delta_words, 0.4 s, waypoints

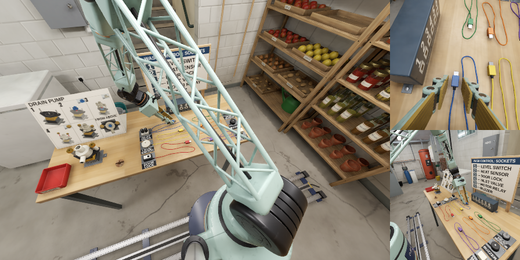R -182 712 611, 48 87 15, 29 0 -96, 34. Camera 745, 0 81 59, 100 0 0

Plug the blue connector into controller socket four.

R down 1 tipaway 0 close 34
